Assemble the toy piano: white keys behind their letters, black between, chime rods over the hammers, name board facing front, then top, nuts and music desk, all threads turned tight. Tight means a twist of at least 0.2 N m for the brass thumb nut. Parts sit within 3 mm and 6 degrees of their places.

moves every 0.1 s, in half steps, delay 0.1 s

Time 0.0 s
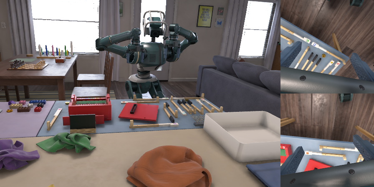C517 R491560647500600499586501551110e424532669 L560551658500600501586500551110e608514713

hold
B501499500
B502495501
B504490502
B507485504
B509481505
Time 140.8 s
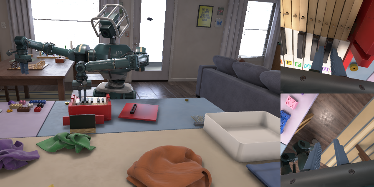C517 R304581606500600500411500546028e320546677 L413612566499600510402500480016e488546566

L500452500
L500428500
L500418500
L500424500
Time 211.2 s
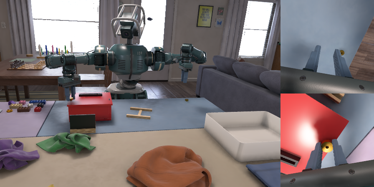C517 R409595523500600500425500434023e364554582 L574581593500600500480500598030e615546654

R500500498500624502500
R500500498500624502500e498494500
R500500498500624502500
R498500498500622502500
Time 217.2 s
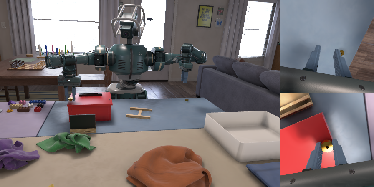C517 R409595523500600501401500516023e364553582 L574581593500600500480500598030e615546654

R500502498498622502500
R500502498500622502500
R500502498500624500500
R500502498500624502500
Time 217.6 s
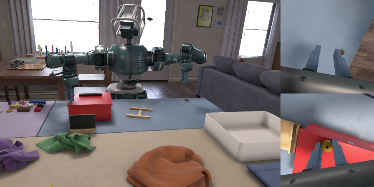C517 R409595523500600500449500586023e364553582 L574581593500600500480500598030e615546654

R500502498500624502500
R500502498500622502500
R500502498500614500500
R500502498500574500500
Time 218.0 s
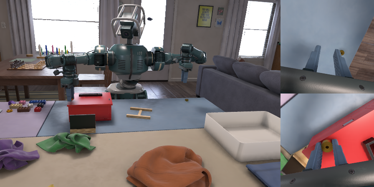C517 R409595523500600500534500594023e364554582 L574581593500600500480500598030e615546654

R500502498500530500500
hold
hold
R500502498500450500510e498490500
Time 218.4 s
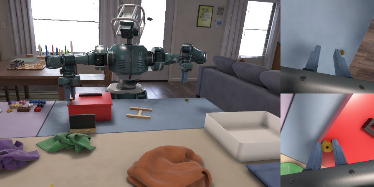C517 R409595523501600500555500584023e364554582 L574581593500600500480500598030e615546654

R500502498500402500500
R498500500500378500500
R500500502500378500500
R500500500500376500500
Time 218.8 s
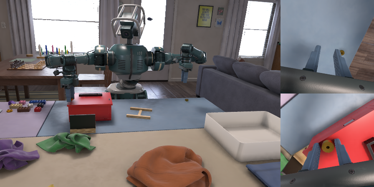C517 R409595523500600500492500600033e364553582 L574581593500600500480500598030e615546654

R500500500500376500500
R500500500500378500500
R500500500500376500500
R500500500500376500500
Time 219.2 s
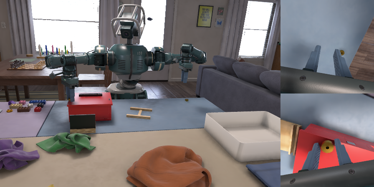C517 R409595523500600500412499547033e364554582 L574581593500600500480500598030e615546654

R500500500500378500500
R500500500500376500500e498492500
R500500500502378498500
R498498500502378498500
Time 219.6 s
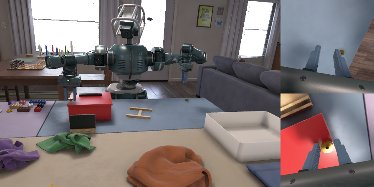C517 R409595523499600500407500462033e364553582 L574581593500600500480500598030e615546654

R500500500500378500500
R500500500500378500500
R500500500500376500500
R500500500500376500500
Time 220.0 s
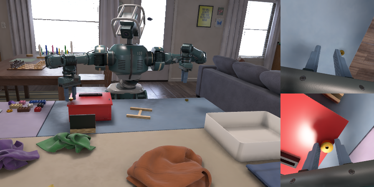C517 R409595523499600500460500408033e364554582 L574581593500600500480500598030e615546654

R500500500500378500500
R500500500500378500500
R500500500502378500500e498494500
R500500500502376500500
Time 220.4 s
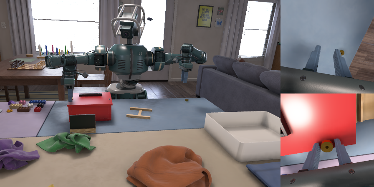C517 R409595523499600499545500411033e364553582 L574581593500600500480500598030e615546654

R500500498500376498500
R500500500500378498500
R500500500500378500500
R500500500500378500500
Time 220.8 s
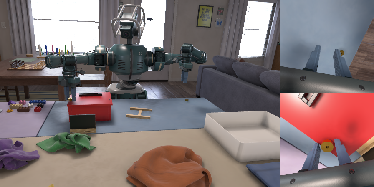C517 R409595523500600499598500478033e364554582 L574581593500600500480500598030e615546654

R500500500500394500467
R500500500500476500500
R500500500500564500500e498492500
R500500500500612502500
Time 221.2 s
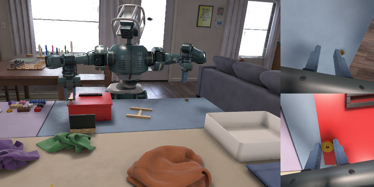C517 R409595523500600499599500511024e364553582 L574581593500600500480500598030e615546654

R500500500500624500500
R500500500500624500500
R500502500500622500500
R500502500500622500500
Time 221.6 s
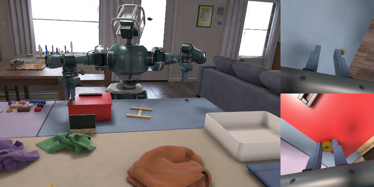C517 R409595523500600499579500438023e364553582 L574581593500600500480500598030e615546654

R500502500500622500500
R500502500500624502500
R500502500500622502500
R500502498500624500500e498492500
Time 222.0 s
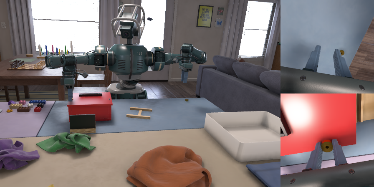C517 R409595523499600500492500400023e364554582 L574581593500600500480500598030e615546654

R500502498500622500500
R500502498500622500500
R500502498500624500500
R500502498500622500500
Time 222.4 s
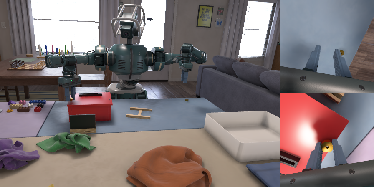C517 R409595523500600500425500434023e364553582 L574581593500600500480500598030e615546654

R500502498500624502500
R500502498500622502500
R500502498500624502500
R500502498498624502500
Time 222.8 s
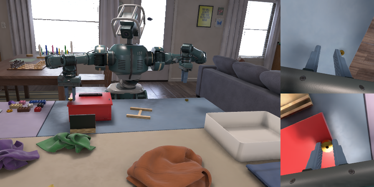C517 R409595523500600501401500516023e364554582 L574581593500600500480500598030e615546654

R500502498500622502500e498494500
R500502498500622502500
R500502498500624502500
R498502498500624502500
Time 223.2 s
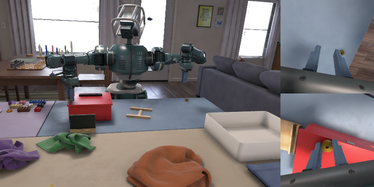C517 R409595523500600500450500586023e364553582 L574581593500600500480500598030e615546654

R498502498500624502500
R498502498500624502500
R498502498500614502500
R498502498500572500500
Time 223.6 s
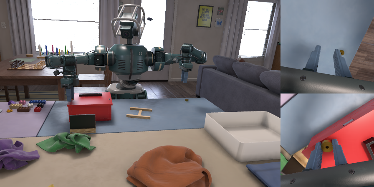C517 R409595523501600500535500594023e364554582 L574581593500600500480500598030e615546654

R498502498500528500500
hold
hold
R498502498500454500510
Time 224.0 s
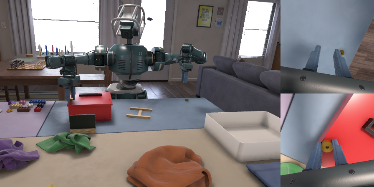C517 R409595523501600500554500584023e364554582 L574581593500600500480500598030e615546654

R498502500500406500500
R498502500500382500500e498492500
R500500500500380500500
R500498500500382500500
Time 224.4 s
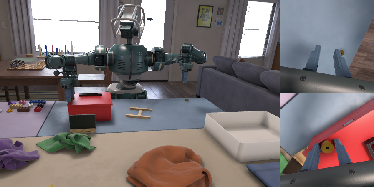C517 R409595523500600500483500598033e364553582 L574581593500600500480500598030e615546654

R500500500500384500500
R500500500500382500500
R500500500500380500500
R500500500500382500500
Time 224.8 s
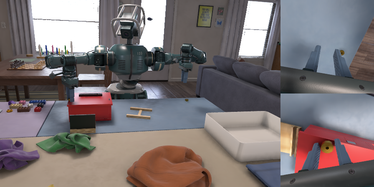C517 R409595523500600500421499561033e364554582 L574581593500600500480500598030e615546654

R500500500500382500500
R500500500500382500500
R500500500502382500500e498492500
R500500500502382500500
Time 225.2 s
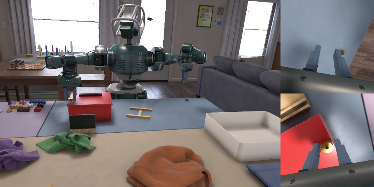C517 R409595523499600500402499481033e364553582 L574581593500600500480500598030e615546654

R500498498500384498500
R500500500500384498500
R500500500500380500500
R500500500500382500500
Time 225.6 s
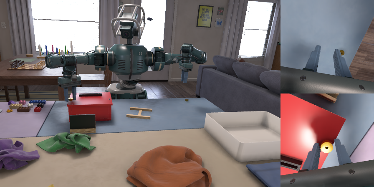C517 R409595523500600500449500414033e364553582 L574581593500600500480500598030e615546654

R500500500500382500500
R500500500500382500500
R500500500500380500500
R500500500502382500500e498492500
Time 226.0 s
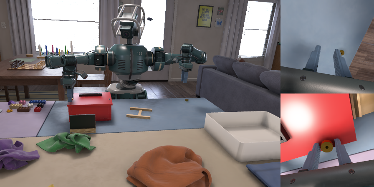C517 R409595523500600499531499405033e364554582 L574581593500600500480500598030e615546654

R500500500502382500500
R500500500500384500500
R500502500500398500467
R500500500500476500500
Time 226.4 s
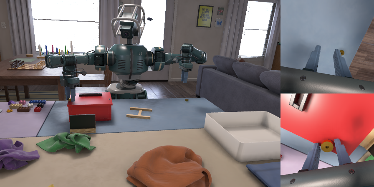C517 R409595523500600499591500459033e364553582 L574581593500600500480500598030e615546654

R500500500500562500500
R500500500500610500500
R500500500500620500500
R500500500500620500500
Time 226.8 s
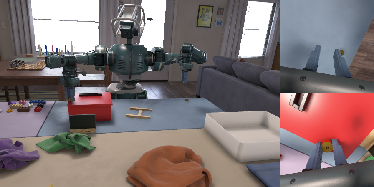C517 R409595523500600500566500425023e364554582 L574581593500600500480500598030e615546654

R500500500500620500500
R500500498500620500500e498492500
R500500498500620502500
R500500498500622502500
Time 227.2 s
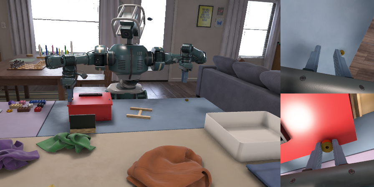C517 R409595523500600500487500401023e364553582 L574581593500600500480500598030e615546654

R500500498498620500500
R500500498498620500500
R500500498498620502500
R500500498498622502500
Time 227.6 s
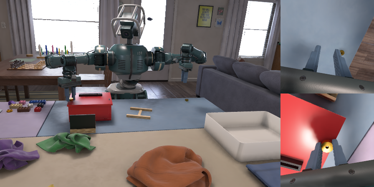C517 R409595523500600500416500445023e364554582 L574581593500600500480500598030e615546654

R500500498498620502500
R500500498498620502500
R500500498500620502500
R500500498500620500500e498492500
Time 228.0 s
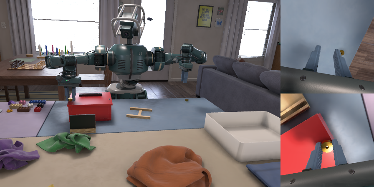C517 R409596523500600500404500528023e364554582 L574581593500600500480500598030e615546654

R500500498500612502500
R500500498500574502500
hold
hold
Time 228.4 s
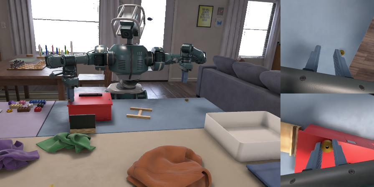C517 R409596523500600501440500580023e364553582 L574581593500600500480500598030e615546654

R498500498500500500500
hold
R498500498500504500500
R500500498500522500500
R500500498498544500500
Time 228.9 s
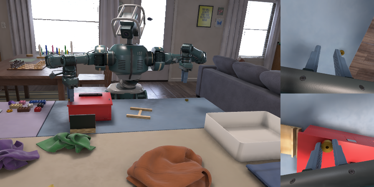C517 R409596523500600501443500582023e364553582 L574581593500600500480500598030e615546654

R498500498500556502500
R498500498500554502500
R498500498500534500500
hold
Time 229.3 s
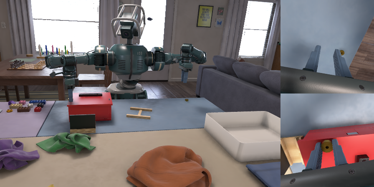C517 R409596523500600501477500597023e364554582 L574581593500600500480500598030e615546654

hold
R498500498500524500500
R498500498500546500500
R498500498500556500500
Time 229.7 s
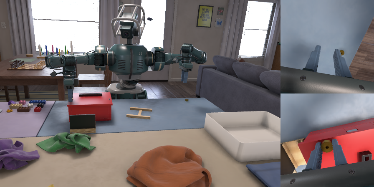C517 R409596523501600501489500599023e364554582 L574581593500600500480500598030e615546654

R498500498500552502500
R498500498500534502500
hold
hold
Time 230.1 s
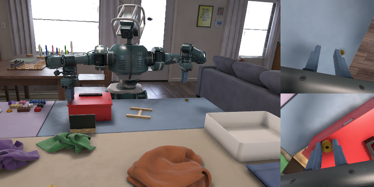C517 R409596523500600501519499598023e364554582 L574581593500600500480500598030e615546654

hold
R498500498498522500500
R498500498498544500500
R498500498500556500500
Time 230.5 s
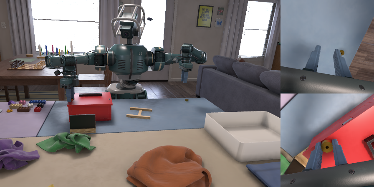C517 R409596523501600500529500596023e364554582 L574581593500600500480500598030e615546654

R498500498500554502500
R498500498500536502500
hold
hold
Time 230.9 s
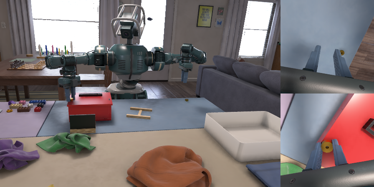C517 R409596523500600500556500583023e364554582 L574581593500600500480500598030e615546654

hold
R498500498500502500510
hold
R500500500
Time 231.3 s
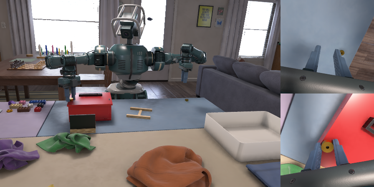C517 R409596522500600500557500582033e364554582 L574581593500600500480500598030e615546654

hold
hold
hold
R500488500
R500476500
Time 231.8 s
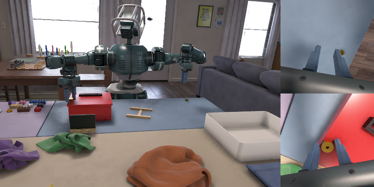C517 R409595523500600500557500582033e364554582 L574581593500600500480500598030e615546654

R500470500
R500474500
hold
R500496500
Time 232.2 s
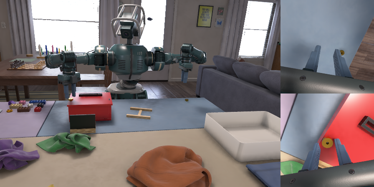C517 R409590523500600500557500582033e364553581 L574581593500600500480500598030e615546654

hold
hold
B500498500
B500491500
B500483499
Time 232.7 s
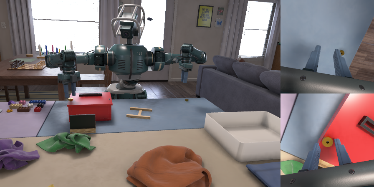C517 R408590522500600500557500582033e363553581 L574581593499600500480500598030e613546654

B500477499
B500478499
B500485499
hold
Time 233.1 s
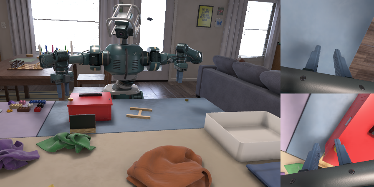C517 R398590521500600500557499582033e355553580 L564581591500600500480500598030e605546652

hold
hold
hold
hold
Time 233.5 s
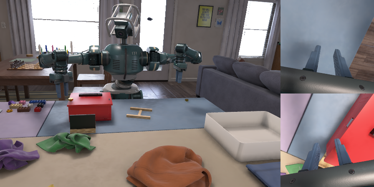C517 R399590521500600500557500582033e355553580 L565581591500600500480500598030e605546652

hold
R504484501500490500500 L505496507500482500509
R506468501500480500500 L511494514500462500500
R511464502500470500500 L519508523500442500500
R515472501500462500500 L524524528500428500500
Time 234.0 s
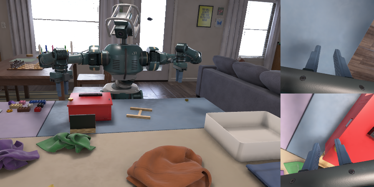C517 R400586521500600500549500587033e356551579 L566580593500600500463500593030e605548655

R515480501500462500500 L526534530500422502500
R511484502500470500500 L526534530500422502500
R506490501500482500500 L524534530500420500500
L524532530500420500500
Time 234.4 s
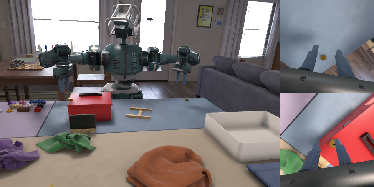C517 R402582522500600500527500596033e357550577 L572587599499600500419499559039e604552666

L526532530500422500500
L524534530500422500500e485524548
L524534530500420500500
L526534528500420500500
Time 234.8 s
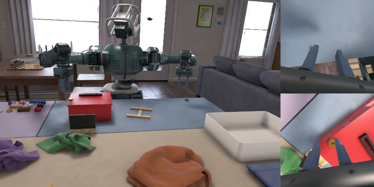C517 R402582522500600500525500597033e357551577 L577595606499600500400499498039e601557676

L526532530500420500500
L524534530500420500500e479516547
L524534530500422500500e478516543
L524534530500422500500e477512539
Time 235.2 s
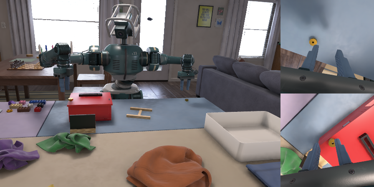C517 R402581522500600500525500597033e357550577 L582601612500600500413500450039e596560686

L526532530500422500500e477510537
L524532528500424500500e477510537
L521532522500436500500
L514530518500454500500
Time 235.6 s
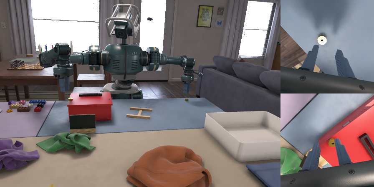C517 R402581522500600500525500597033e357550577 L588609618500600500456500410039e592561693

L508518509500476500500
hold
hold
hold
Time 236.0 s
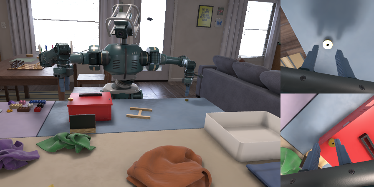C517 R402581522500600500525500597033e357550577 L589611619500600500467500406039e591561694

hold
L500524500500502500500
L502546498500504500500
L502550500e500502500
